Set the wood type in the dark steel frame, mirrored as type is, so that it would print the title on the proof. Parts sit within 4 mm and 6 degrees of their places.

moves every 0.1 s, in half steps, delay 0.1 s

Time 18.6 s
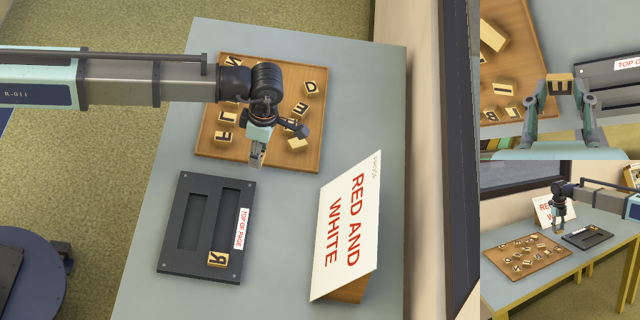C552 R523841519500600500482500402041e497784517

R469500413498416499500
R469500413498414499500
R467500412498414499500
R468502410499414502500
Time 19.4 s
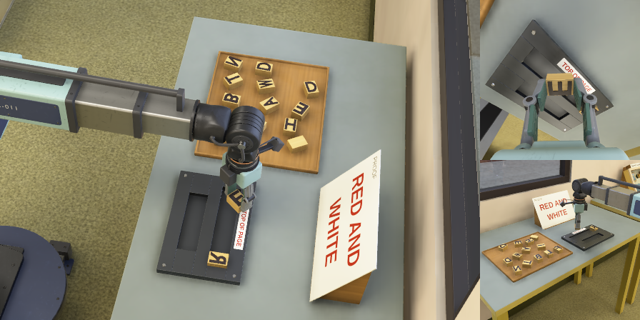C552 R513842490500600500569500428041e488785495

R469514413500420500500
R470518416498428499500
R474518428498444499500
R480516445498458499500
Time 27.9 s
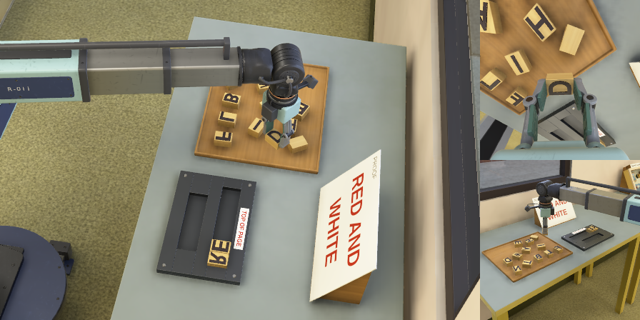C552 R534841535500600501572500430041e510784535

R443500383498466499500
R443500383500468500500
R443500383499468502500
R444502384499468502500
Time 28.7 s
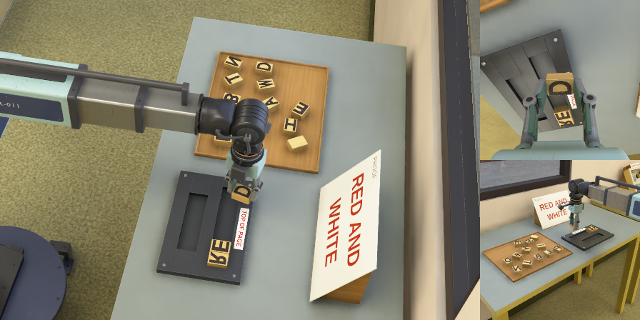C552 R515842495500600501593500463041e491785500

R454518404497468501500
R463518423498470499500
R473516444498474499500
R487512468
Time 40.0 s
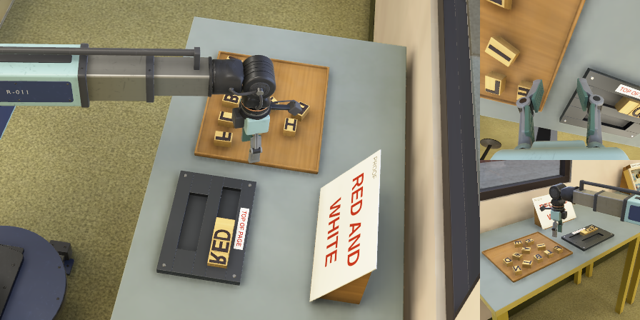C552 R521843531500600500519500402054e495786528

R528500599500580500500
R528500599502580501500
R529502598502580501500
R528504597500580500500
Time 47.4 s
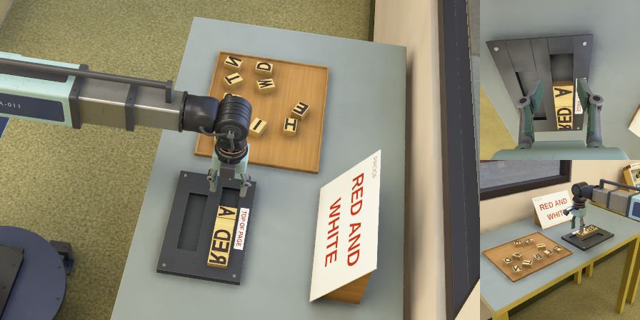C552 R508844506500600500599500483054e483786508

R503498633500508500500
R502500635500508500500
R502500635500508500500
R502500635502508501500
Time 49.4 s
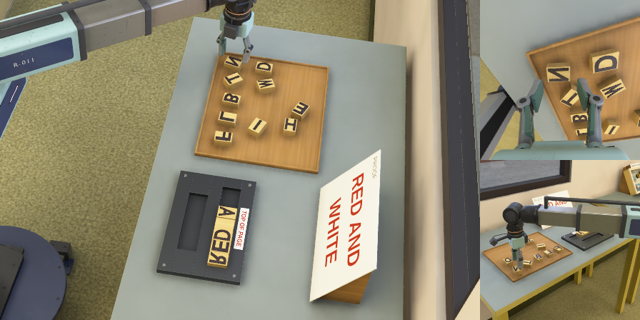C552 R510846609499600500592500462054e489788596

hold
hold
R498514499500498500500
R498530499
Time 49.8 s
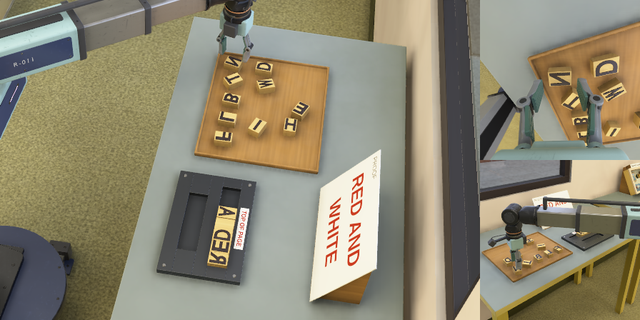C552 R510846611500600500592500461054e489789598

R498536499
R500534500
R500522500
R500516500
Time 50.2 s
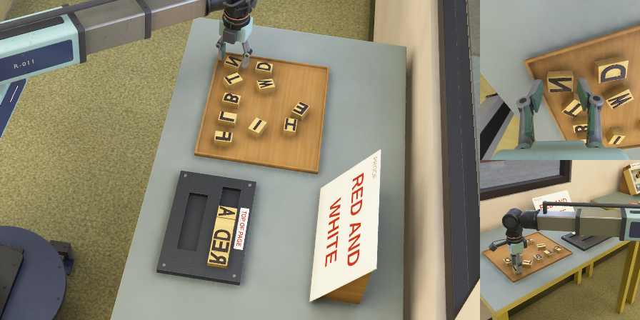C552 R510852610500600500592500462054e488793598

hold
hold
hold
R500500500502500501472
hold
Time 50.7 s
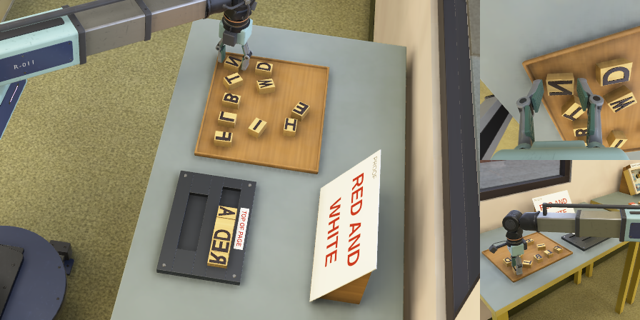C552 R510853610500600500592500462054e489795598

hold
hold
hold
hold
R500490500
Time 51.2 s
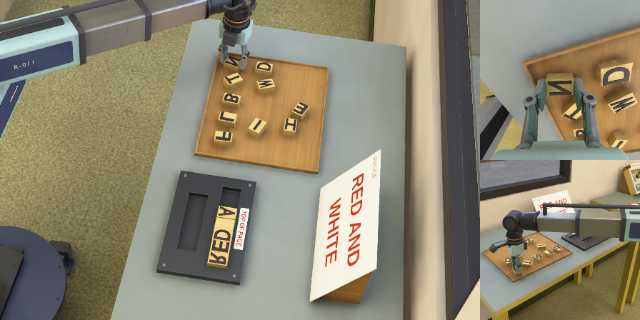C552 R510853610500600501592500462041e489795598

R500476500
R500458493498498499500
R501446479
R500446453500496500500
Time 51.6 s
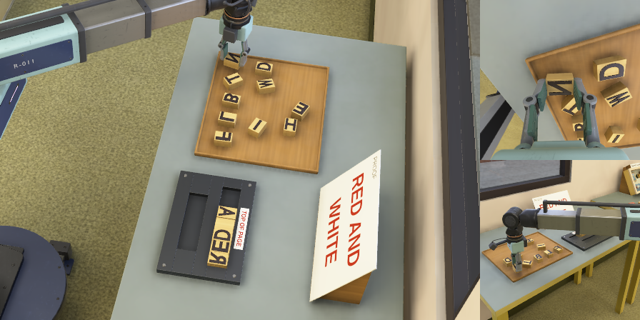C552 R510849610500600500593500462041e489792598

R499456422500494500500
R498472396500494500500
R499484382500492500500
R498494377500492500500
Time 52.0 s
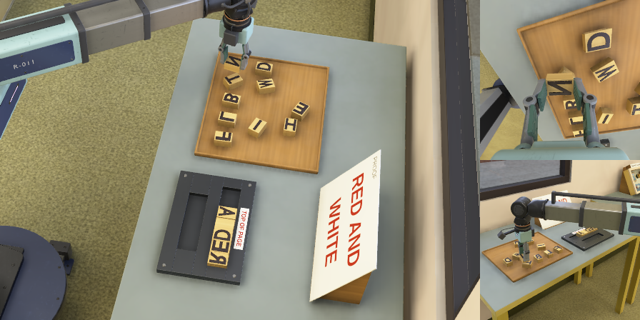C552 R510842597500600500594500465041e488785588

R499498375499492502500
R497500374499492502500
R499500375498494499500
R499502375498494499500
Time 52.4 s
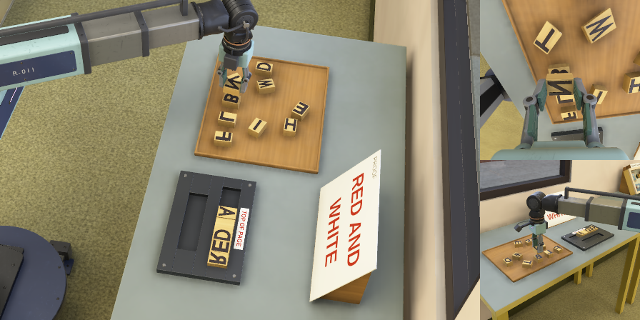C552 R510841575499600501595501470041e487784569

R499500375498492499500
R499500375500492500500
R497500374500492500500
R497500374500494500500
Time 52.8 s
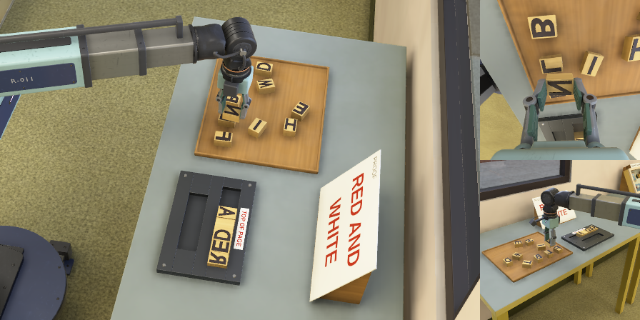C552 R509841551500600501597500475041e485784546

R497500374497494501500
R499500375497492501500
R498502377498492499500
R498506377500492500500
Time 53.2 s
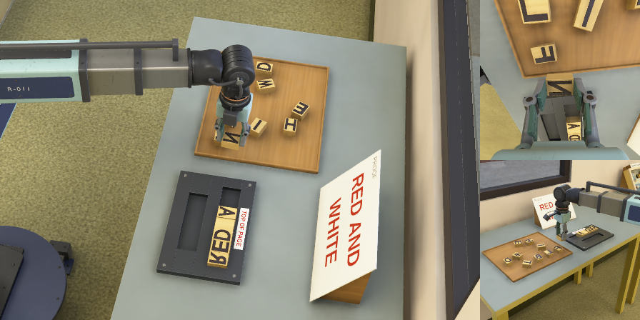C552 R509841532500600500598500478041e484784532

R498508377500492500500
R499512380
R499516387498492499500
R498520403
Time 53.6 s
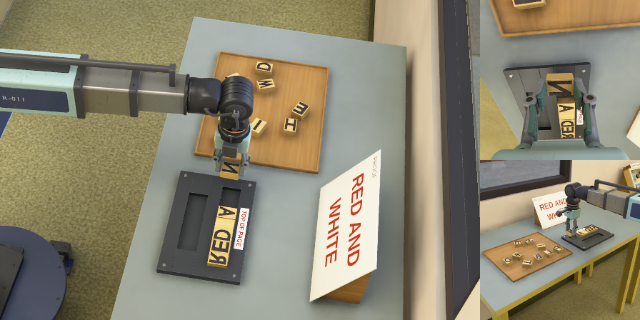C552 R509843511500600501598501482041e484785514

R498520426498494499500
R499514452
R500508477
R501502491499498502500
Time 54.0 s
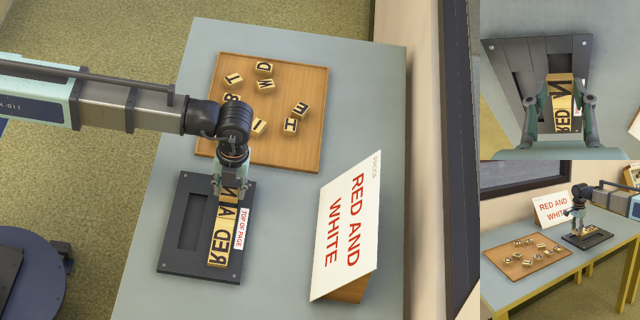C552 R508846499500600500599500485041e484788502

hold
R500500500
hold
R500502500
R500510500
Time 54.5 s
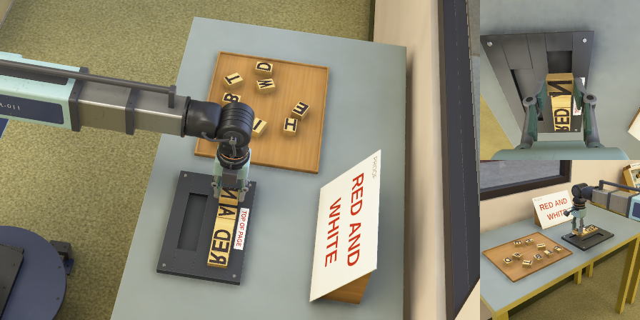C552 R508846498499600500599501486041e484788502

R502520501
R502528501
R502528501
R500526500
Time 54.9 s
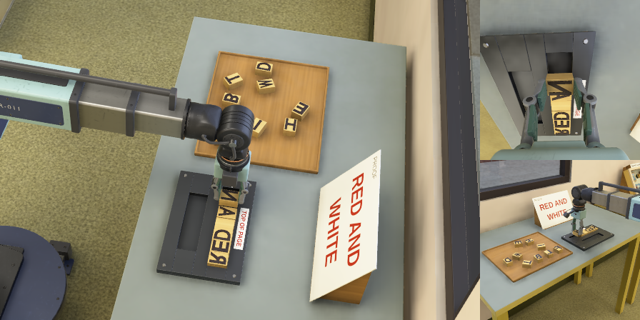C552 R509850499499600500599501486041e484792502

R499522497
R499518497
R499510497500500500513
hold
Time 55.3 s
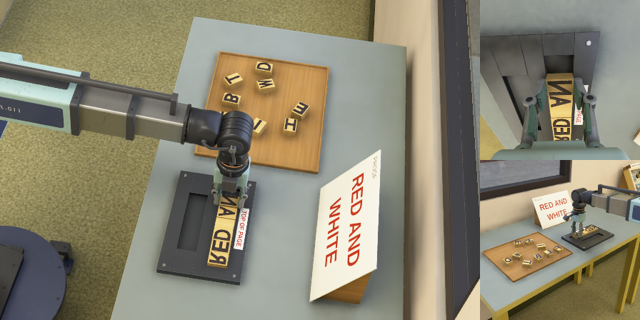C552 R509853498499600500599501486041e484794502

hold
hold
hold
hold
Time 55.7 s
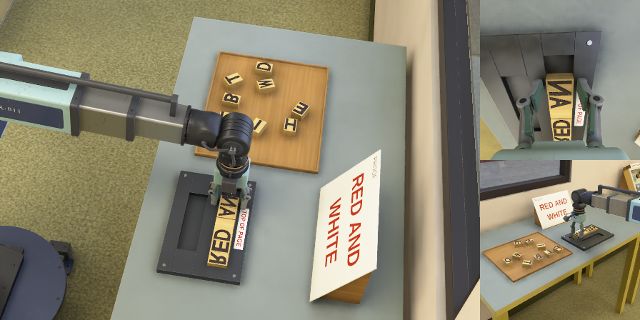C552 R509854498499600500599501486054e484795501

R500498500
R500484500
R501468503
R504454517
R508452537
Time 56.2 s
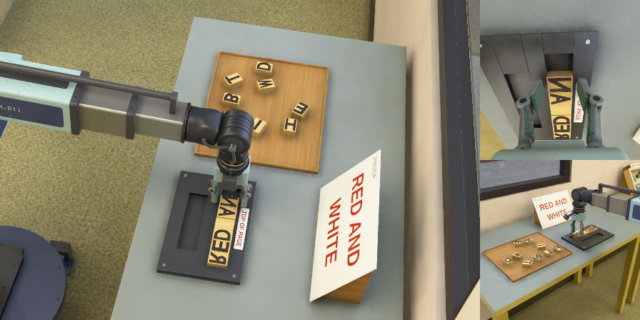C552 R509850498499600500599501486054e484793501

R512460568500502500500
R519472596
R522486617
R527494629
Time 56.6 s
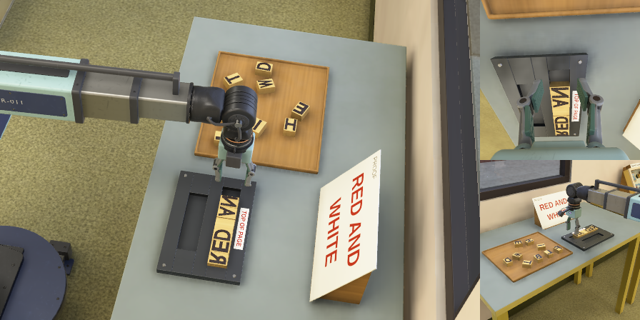C552 R512844513499600500599501485054e487786514

R527498636501502498500
R527500636
R526500638
R527500636500502500500
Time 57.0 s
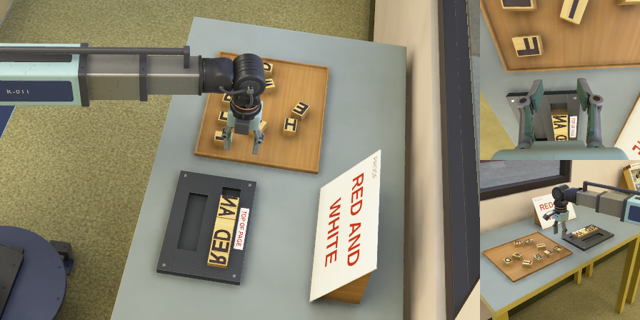C552 R516843533500600500599500484054e490786529

R527500636
R527500636502502501500
R526500638
R526500638502502501500
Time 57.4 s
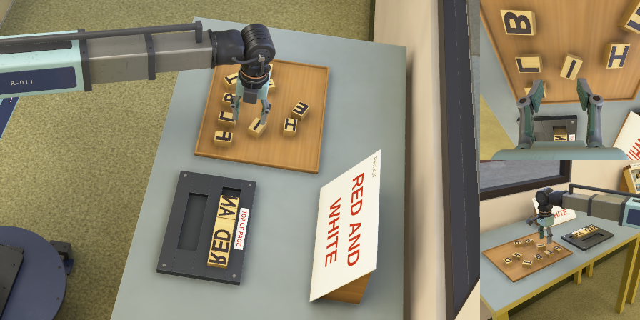C552 R520843557500600500599500483054e495786549

R526500638
R527500636501502498500
R527504636501502498500
R525506635
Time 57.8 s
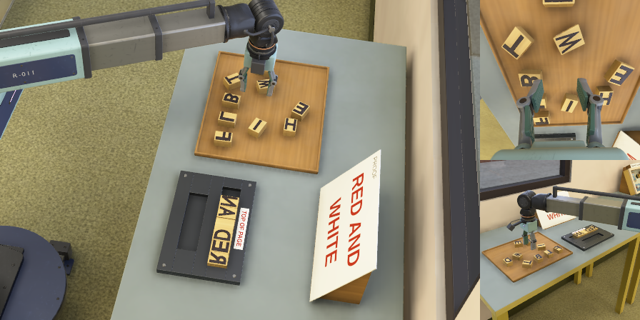C552 R526844583500600500598500482054e502786575

R524510625502502501500
R521512611
R518512586
R514512562500502500500
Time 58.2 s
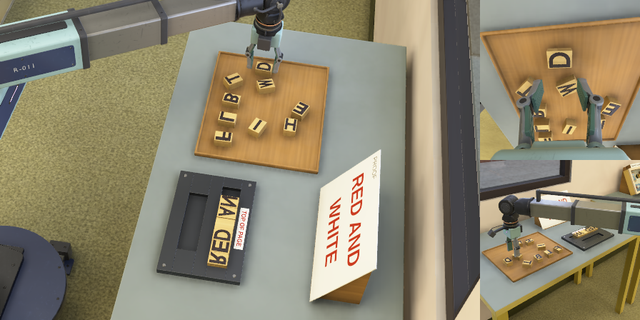C552 R529845603499600500598500481054e507788592

R507508535
R502504515
hold
hold
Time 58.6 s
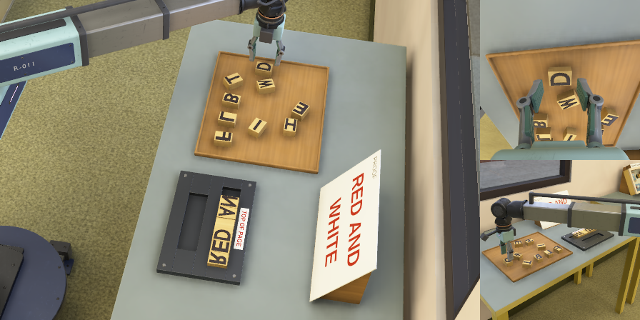C552 R530846607500600500598500481054e508789596

R500514500
R501528498
R501536498
R500534500
R500524500
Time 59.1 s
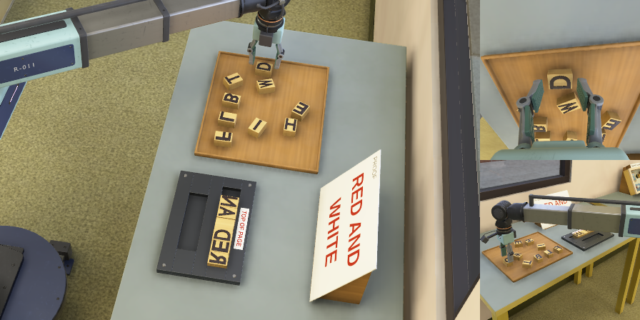C552 R530850607500600500598500481054e508792596

R500514500
R500508500
hold
R500502500500500500472
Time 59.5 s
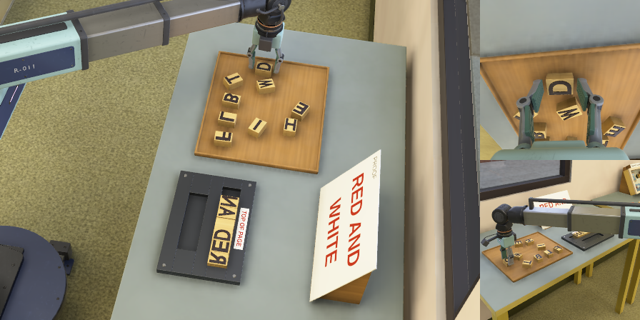C552 R530853607500600500598500481054e508795596

R500500500
hold
hold
hold
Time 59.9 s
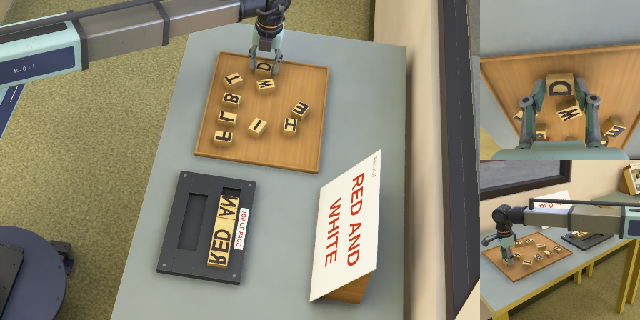C552 R530853607500600500598500481041e508795596

hold
R500498500
R500484500
R499466497
R498450487
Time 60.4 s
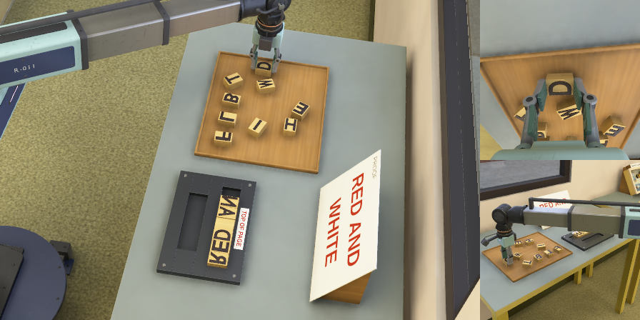C552 R530851607500600500598500481041e508793596

R494442471
R488450439500498500500
R481464409
R477480388
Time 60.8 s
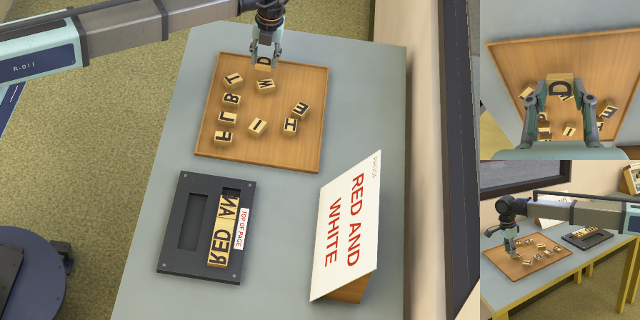C552 R529843599500600500598500481041e506786588

R474490378500498500500
R475496377
R474500374500498500500
R475500372500498500500
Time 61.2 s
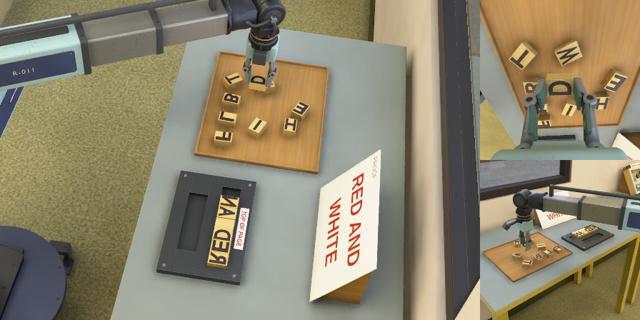C552 R525841580500600500598500482041e502784574

R474500374
R474500374
R474500374498498499500
R474500374
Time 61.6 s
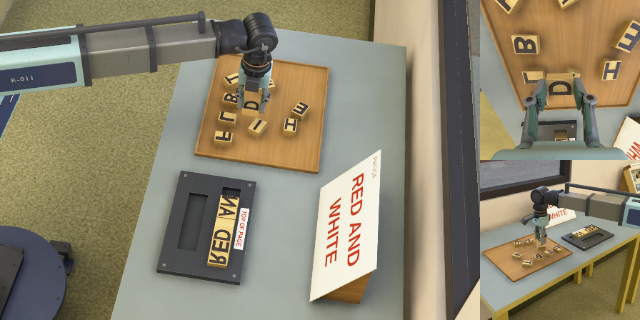C552 R520841559500600501599500483041e497784555

R474500374
R476502375499498502500
R476504375
R476506375
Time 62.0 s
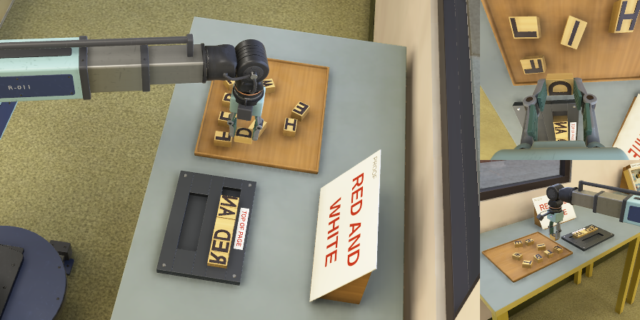C552 R516842537500600501599500484041e492784536

R475510377498498499500
R476514382
R478520395498498499500
R483520417500498500500
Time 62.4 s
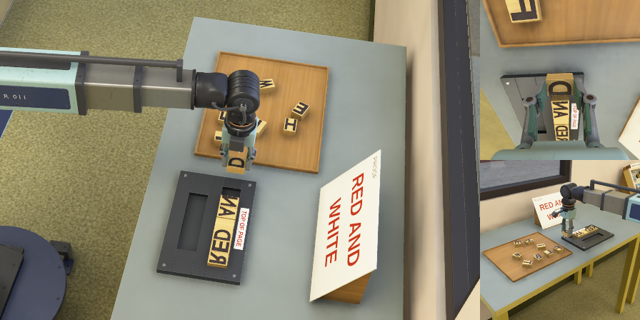C552 R512843516500600501599500485041e487786518

R487518441
R493510465
hold
hold
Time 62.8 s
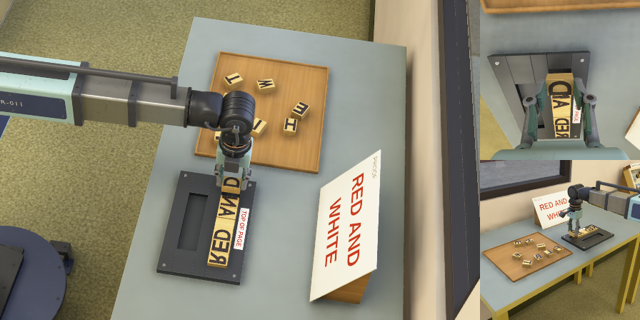C552 R510846506500600501599500486041e485788508

hold
hold
R500512500
R502522501
R502530501
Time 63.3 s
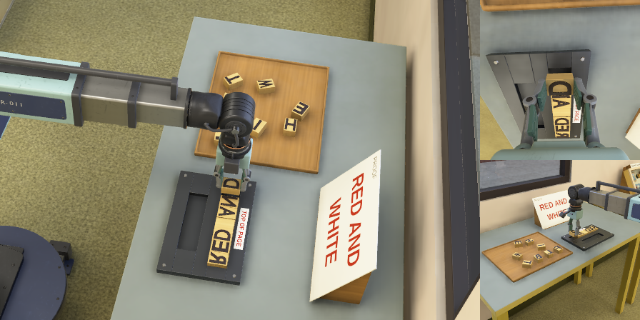C552 R510847506500600500599500486041e485789508

R502528501
R499526502
R500522500
R500516500
